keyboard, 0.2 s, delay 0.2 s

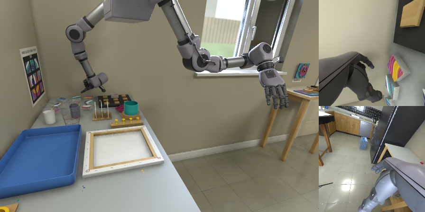R 525 222 705, 30 95 2, -9 5 -100, 96, tips 15 -12 123, 26 105 124, 5 106 125, -16 106 122, -40 102 103. L -549 396 1249, -81 58 -7, 16 11 -98, 45, tips 14 -6 124, 24 -87 126, 5 -44 74, -11 -40 66, -27 -38 60. Base. Camera 474, 2 37 93, 100 -6 0

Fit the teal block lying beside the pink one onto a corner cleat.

L> a16 f6 s6 q6 x1
